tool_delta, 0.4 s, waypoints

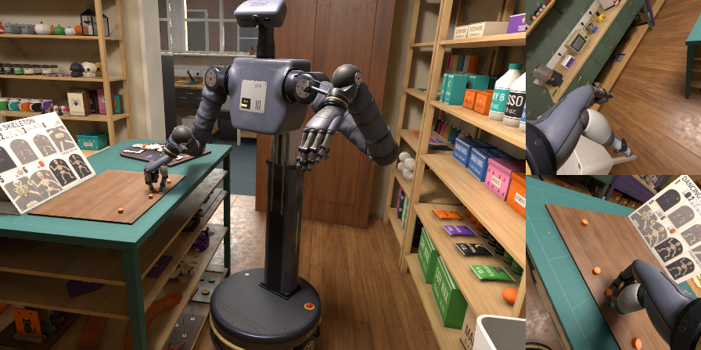R -383 498 1299, 0 100 0, -92 0 -39, 2, tips 15 34 125, 16 58 126, 6 43 72, -10 40 64, -21 39 58. L 136 256 896, 0 100 0, 64 0 77, 96, tips 15 12 123, 21 -106 124, 4 -106 125, -13 -107 122, -28 -104 102. Base. Camera 1382, 1 32 95, 100 -3 0

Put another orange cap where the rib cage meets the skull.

R485503469500500504498t501507498i501494498m500500496r500500496l501501497 L500500500 B500500500
